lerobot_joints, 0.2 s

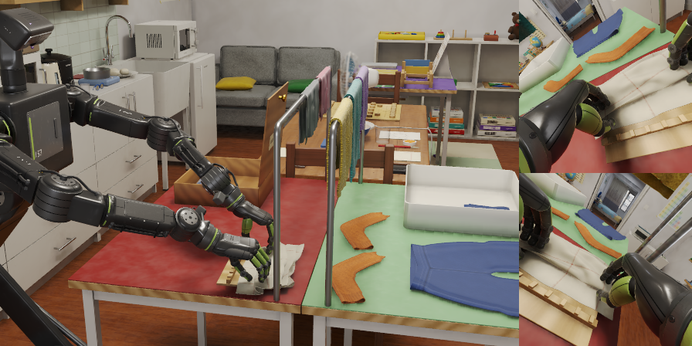R joints 74 26 -97 60 -146 22 -113, 715 -133 811, 31 18 -93, 93 14 34, 18, tips 15 30 124, 21 63 126, 4 64 125, -13 62 122, -27 66 109. L joints 75 6 -94 49 43 -50 75, 693 29 804, 11 -11 -99, -98 -17 -9, 26, tips 15 -26 124, 21 -67 125, 4 -66 125, -12 -67 122, -27 -69 109. Torso joints 384. Base. Camera 1047 -1532 1527, -21 93 -30, 98 22 -1
{"right_j1.pos": 73.6, "right_j2.pos": 26.1, "right_j3.pos": -96.8, "right_j4.pos": 59.9, "right_j5.pos": -145.7, "right_j6.pos": 22.1, "right_j7.pos": -113.3, "right_grip.pos": 19, "right_thumb_x.pos": 15.4, "right_thumb_y.pos": 30.0, "right_thumb_z.pos": 124.2, "right_index_x.pos": 20.9, "right_index_y.pos": 63.2, "right_index_z.pos": 125.5, "right_middle_x.pos": 4.4, "right_middle_y.pos": 63.6, "right_middle_z.pos": 125.1, "right_ring_x.pos": -12.5, "right_ring_y.pos": 62.5, "right_ring_z.pos": 121.9, "right_little_x.pos": -27.1, "right_little_y.pos": 65.8, "right_little_z.pos": 109.1, "left_j1.pos": 75.3, "left_j2.pos": 6.1, "left_j3.pos": -94.4, "left_j4.pos": 49.2, "left_j5.pos": 43.1, "left_j6.pos": -50.1, "left_j7.pos": 75.4, "left_grip.pos": 27, "left_thumb_x.pos": 15.3, "left_thumb_y.pos": -25.9, "left_thumb_z.pos": 124.3, "left_index_x.pos": 21.3, "left_index_y.pos": -67.1, "left_index_z.pos": 125.1, "left_middle_x.pos": 3.9, "left_middle_y.pos": -66.3, "left_middle_z.pos": 125.4, "left_ring_x.pos": -12.3, "left_ring_y.pos": -67.2, "left_ring_z.pos": 121.7, "left_little_x.pos": -27.5, "left_little_y.pos": -69.5, "left_little_z.pos": 109.4, "t1.pos": 384.0, "forward.pos": 0.0, "left.pos": 0.0, "turn_left.pos": 0.0}

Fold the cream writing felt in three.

{"right_j1.pos": 73.6, "right_j2.pos": 26.1, "right_j3.pos": -96.8, "right_j4.pos": 59.7, "right_j5.pos": -145.6, "right_j6.pos": 21.9, "right_j7.pos": -113.4, "right_grip.pos": 11, "right_thumb_x.pos": 15.3, "right_thumb_y.pos": 32.9, "right_thumb_z.pos": 124.3, "right_index_x.pos": 20.9, "right_index_y.pos": 58.4, "right_index_z.pos": 125.5, "right_middle_x.pos": 4.4, "right_middle_y.pos": 58.6, "right_middle_z.pos": 125.1, "right_ring_x.pos": -12.5, "right_ring_y.pos": 56.5, "right_ring_z.pos": 121.9, "right_little_x.pos": -27.1, "right_little_y.pos": 60.8, "right_little_z.pos": 109.1, "left_j1.pos": 75.3, "left_j2.pos": 6.1, "left_j3.pos": -94.4, "left_j4.pos": 49.2, "left_j5.pos": 43.0, "left_j6.pos": -50.1, "left_j7.pos": 75.4, "left_grip.pos": 19, "left_thumb_x.pos": 15.3, "left_thumb_y.pos": -29.9, "left_thumb_z.pos": 124.3, "left_index_x.pos": 21.3, "left_index_y.pos": -63.1, "left_index_z.pos": 125.1, "left_middle_x.pos": 3.9, "left_middle_y.pos": -61.3, "left_middle_z.pos": 125.3, "left_ring_x.pos": -12.3, "left_ring_y.pos": -62.2, "left_ring_z.pos": 121.7, "left_little_x.pos": -27.5, "left_little_y.pos": -65.3, "left_little_z.pos": 109.4, "t1.pos": 384.0, "forward.pos": 0.0, "left.pos": 0.0, "turn_left.pos": 0.0}
